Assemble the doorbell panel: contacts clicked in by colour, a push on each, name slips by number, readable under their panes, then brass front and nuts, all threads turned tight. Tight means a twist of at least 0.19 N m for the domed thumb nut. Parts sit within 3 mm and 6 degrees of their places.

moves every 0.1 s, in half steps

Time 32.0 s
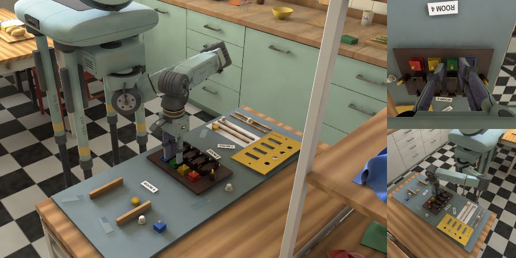C532 R488675495500600500432500574031e523627578

R497456466
R493458442
R490470416e494490407
R487484396500498498500e497510386
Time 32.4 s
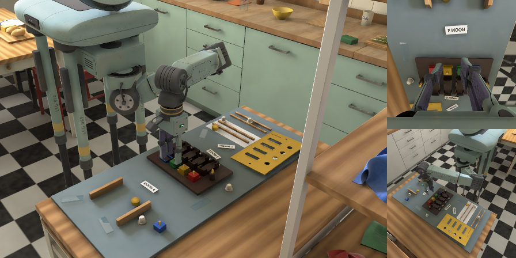C532 R487667481499600500432499573040e522623565

R486496382500496498500e487510378
R484500372e471500379
R483500369498496498500
R483502369
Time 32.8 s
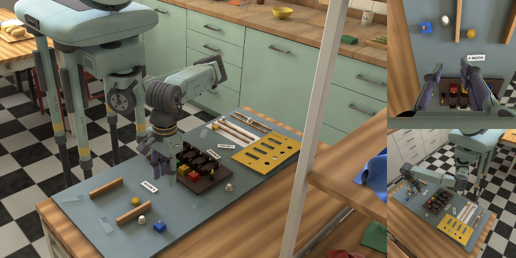C532 R484667454500600501429499571040e516624539

R486508380
R490516398498498498500
R492524418
R492530438
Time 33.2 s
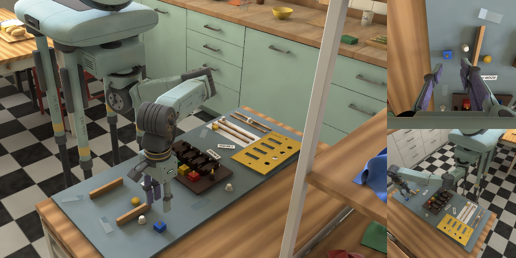C532 R482670434500600501429499570040e507626519

R497532466
R501530485
R502524498498498500500
R502514500
